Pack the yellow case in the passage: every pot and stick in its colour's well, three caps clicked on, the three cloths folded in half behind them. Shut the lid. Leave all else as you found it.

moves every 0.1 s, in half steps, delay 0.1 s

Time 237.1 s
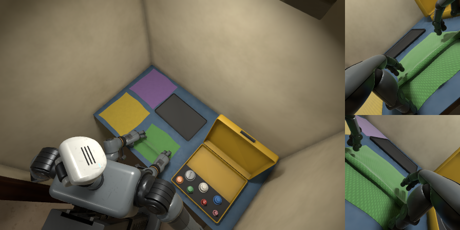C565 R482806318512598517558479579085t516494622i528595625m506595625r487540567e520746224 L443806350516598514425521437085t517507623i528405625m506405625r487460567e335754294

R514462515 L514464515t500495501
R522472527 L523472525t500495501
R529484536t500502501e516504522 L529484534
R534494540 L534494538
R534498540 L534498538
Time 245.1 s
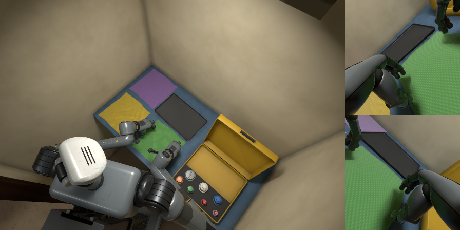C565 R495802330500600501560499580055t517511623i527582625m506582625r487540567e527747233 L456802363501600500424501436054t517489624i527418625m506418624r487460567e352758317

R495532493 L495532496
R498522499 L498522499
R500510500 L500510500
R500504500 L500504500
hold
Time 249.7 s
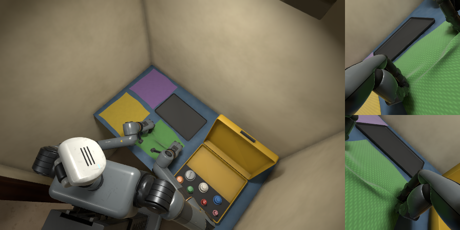C565 R499810334500600500560500580000t517528622i523544622m506544621r487540564e528747236 L460810367500600500423500436000t517468621i523458622m506463618r487460561e357759320

Rt503531488r500500497 Lt503474490
Rt503532488r500500497 Lr500499497
Rr500500497
Rt503532487 Lt504474489
R503502500r500501497 L502502501r500499499
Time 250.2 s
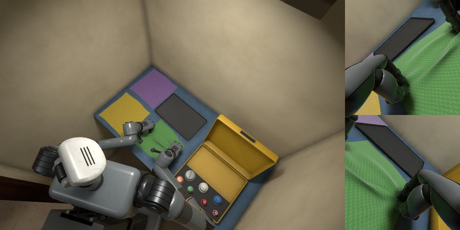C565 R499810334500600501560500580000t518529622i523545623m506543622r487540560e528747236 L460810367500600500423500436000t517467622i523458622m506463619r487459557e357759320

R503500500 L502498501
R500496500i499485492m500488493 L502494501r500499499
R500492500r500501499 L499490502
R498488499 L498486499r500499500
R498486499t503531487r500501499 L498486499
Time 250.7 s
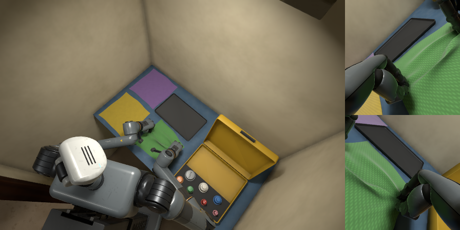C565 R499808334500600500560500580000t518530622i523545623m506543622r487542557e529747236 L460809367500600500423500436000t517466621i523457622m506463619r486457556e357759321

R500486500 L498486499
R500488500 L500486500
R500488500 L500486500
R498488499 L500488500i499509494m500501497
R498488499 L500488500
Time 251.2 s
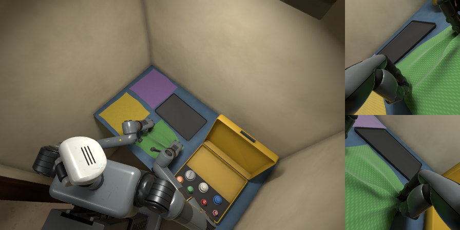C565 R499805334500600500560500580000t518530622i523546623m506543622r486543556e529747235 L460805367500600500423500436000t517466621i523457622m506462619r486457557e357759321

R500488497 L500488500
R501492498 L500492500
R500496500 L500494500t503478490i499511494
hold
hold
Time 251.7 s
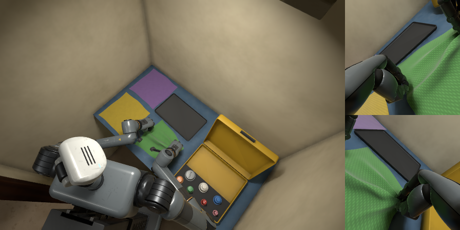C565 R499803333500600500560500580000t518530622i523546623m506543622r486543556e529746235 L460803367500600500423500436000t517464621i523455622m506460619r486457557e356758322

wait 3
L500502497t503482492i499507496m500499499r500501501
Lt501500500i501487503m500481506r500502504
L501502496t500523503i503468504m500465507r500501505
L501502493t499531503i504458502m500458505r500502507
L501502493499500502500t499528502i503471500r500501507
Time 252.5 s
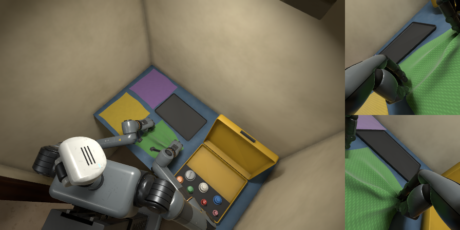C565 R499803334500600500560500580000t518530622i523546623m506543622r486543556e529746235 L460803366500600500423500436038t517481624i526425627m506427625r487459562e356759321

L500500494i501487498m500485499
L501500496
L500502494
L501502493
L501502493499500502500
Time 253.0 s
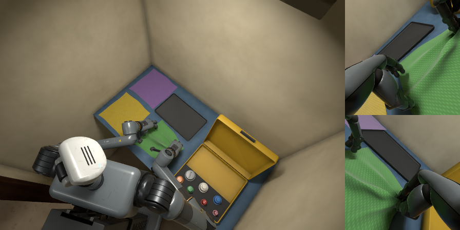C565 R499803334500600500560500580000t518530622i523546623m506543622r486543556e529746235 L460804365499600500423499436066t516495624i527412625m506412624r487460567e357759321

hold
L501502498
L501502498
hold
hold
hold
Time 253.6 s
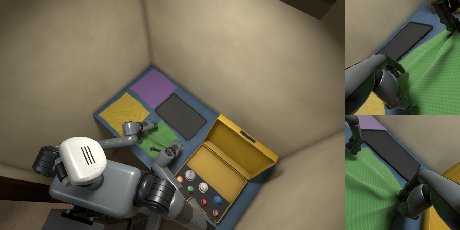C565 R499803334500600500560500580000t518530622i523546623m506543622r486543556e529746235 L461804364499600499423498436066t516495624i527412625m506412624r487460567e357759321

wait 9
L498502499
L500506500
L500512500
L500516500
L500518500
L500518500
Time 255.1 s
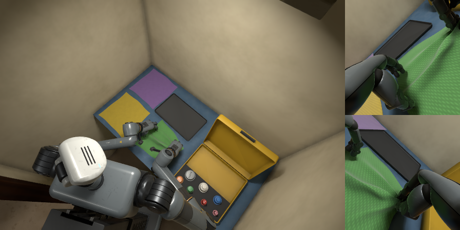C565 R499803334500600500560500580000t518530622i523546623m506543622r486543556e529746235 L460807364498600499423498436066t516495624i527412625m506412624r487460567e357759320

L500518500
L501518498
L500514500
L498512499
hold
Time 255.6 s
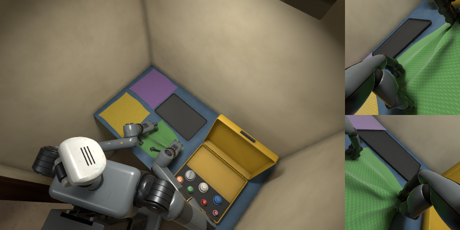C565 R499803333500600500560500580000t518530622i523546623m506543622r486543556e529746235 L461810364499600500423500436065t516495624i527413625m506413624r487460567e358760319

Lm500498501
Li500499500
hold
Lt501499500
hold
Lt501497500i500503500m500502501
Lt500495500i499505500m500505501
hold
Lt500495500i499506500
Lt500495500i499505500m500505500
Lt500495500i500505500
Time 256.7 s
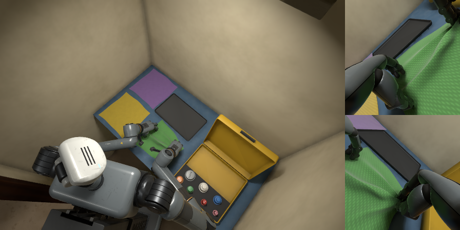C565 R499803333500600500560500580000t518530622i523546623m506543622r486543556e529746235 L461810364500600501423500436060t516493624i527417625m506414624r487460567e358760319

Lt500495500i500505500m500500501
hold
Lt500495500
Lt500495500i500505500
Lt500495500
Li500505500
Lt501495500i500505500
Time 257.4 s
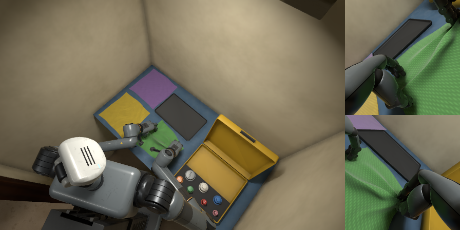C565 R499803333500600500560500580000t518530622i523546623m506543622r486543556e529746235 L461810364500600501423500436052t516488624i526423625m506414625r487460567e358760319

hold
Lt501495500i499506500
Li500501500
Lt500496500
Lt500496500
hold
Lt500496500
Lt500496500
hold
Lt500495500
hold
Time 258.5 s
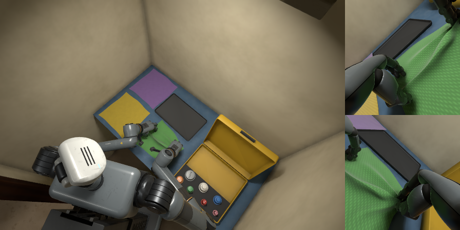C565 R499803333500600500560500580000t518530622i523546623m506543622r486543556e529746235 L461810364500600500423500436048t517483624i526422625m506414625r487460567e357760319

Lt500493499i500505499m500504499r500500499
Lt501480495i499512498m500511498r500500497
Lt503467490i499518496m500517496
L498512499t504467489i498519496m500517497r500500497
Lt502479492i498519495m500513497r500500497
Lt501490497i499515497m500509499r500500497
Lt500494499i499513497m500507499r500500497
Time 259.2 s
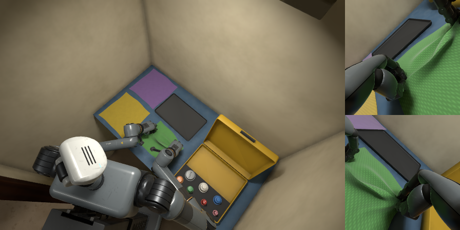C565 R499803334500600500560500580000t518530622i523546623m506543622r486543556e529746235 L461810364500600500423500436000t520449614i525438622m506433621r487459563e358760319

L494508498t501493498i499514496m500506499r500500497
Lt501491496i499516495m500506499
Lt501490496i499517495m500505499r500499497
Lt502490495i499517495m500505499
Lt502489495i499516494m500505499
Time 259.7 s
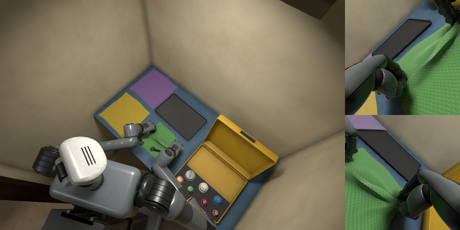C565 R499803333500600500560500580000t518530622i523546623m506543622r486543556e529746235 L461810364500600500423500436000t518446615i525442623m506443620r487459558e358760319

Li499517494m500505499r500499499
Lt503488494
Lt503487493i498518493m500505498
Lt503486493i498519493m500506498r500499500
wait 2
Lt503485492i498520492m500507497
Lt503484492
hold
Lt504483491i498521491m500507496
hold
Lm500508496
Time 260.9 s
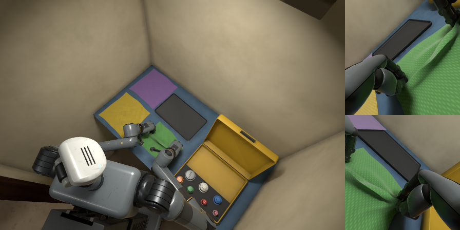C565 R499803333500600500560500580000t518530622i523546623m506543622r486543556e529746235 L461810364500600500423500436000t517446618i524443625m506445621r486457557e358760319

Lt504483490
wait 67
L496512499
L496510499
L496506499
L494500498
L494496500i498522491
L497492500500500500500
L499488502
L500486500m500508496
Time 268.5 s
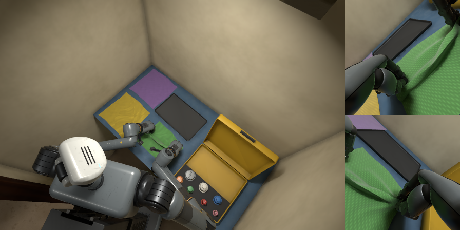C565 R499803334500600500560500580000t518530622i523546623m506543622r486543556e529746235 L460809364499600499423499436000t517446618i524443626m506445621r486457557e357760319

L500486500
L500488500501500498500t504482490
L499488502
L497488500m500508496
L500488500i498522491
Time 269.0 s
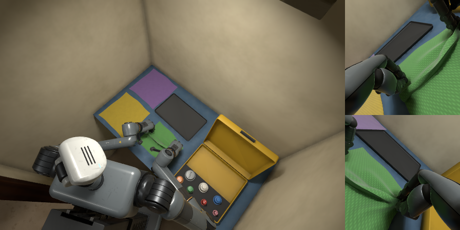C565 R499803334500600500560500580000t518530622i523546623m506543622r486543556e529746235 L460805364500600500423500436000t517446618i524443626m506445622r486457557e356759319

L500490500
L500492500i498523490m500509495
L499494502t504481489
hold
hold
